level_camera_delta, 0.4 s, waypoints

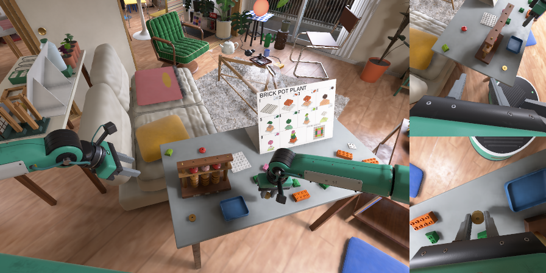R 244 725 364, 0 100 -1, -100 -1 -7, 26. L -232 539 366, 49 82 30, 52 0 -85, 49. Base. Head 7 47. Camera 1550, 0 73 68, 100 0 0

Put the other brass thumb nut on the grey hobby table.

R502545499500501500474 L499500500499500500500 B500500500 E499500
